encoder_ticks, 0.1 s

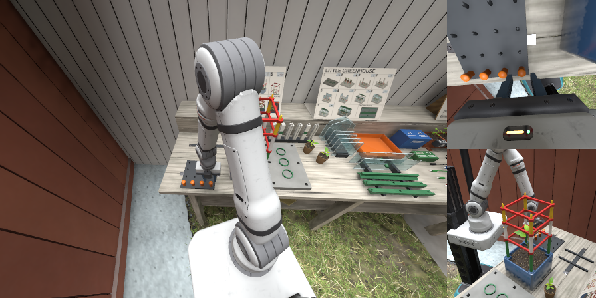R joints -12 22 139 0 20 32, 394 69 70, -1 0 -100, -35 -94 1, 38. Torso joints 465. Base. Head -18 48. Camera -1 126 735, 64 -21 -74, -31 -95 0
1914,2301,3626,2045,2270,2416,38,465,0,0,2048,1844,2593

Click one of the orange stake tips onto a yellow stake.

1915,2306,3627,2045,2266,2415,38,465,0,0,2048,1845,2594
